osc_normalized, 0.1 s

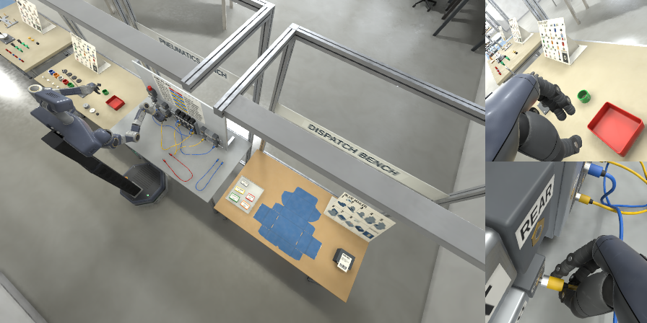R 614 -91 909, 38 15 -91, -2 -98 -17, 0, tips 10 41 123, 29 57 127, 4 48 122, -10 42 56, -22 42 51. L 407 458 1112, 17 14 -97, -44 -87 -21, 27, tips 15 -26 125, 23 -68 126, 6 -68 125, -10 -40 66, -21 -39 59. Base. Camera -4 -1365 2604, 36 20 -91, 56 -83 4

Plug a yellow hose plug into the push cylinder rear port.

[0.069, 0.010, 0.037, 0.006, -0.029, 0.018, 1.00, 0.062, 0.172, -0.084, -0.060, -0.128, -0.055, 0.006, -0.041, -0.024, 0.000, 0.000, 0.000, 0.000, 0.000, 0.000, 0.006, 0.000, -0.003, 0.000, 0.002, 0.000, 0.43, 0.000, 0.000, 0.000, 0.000, 0.000, 0.000, 0.000, 0.000, 0.000, 0.000, 0.000, 0.000, 0.000, 0.000, 0.000, -0.002, 0.000, 0.000]
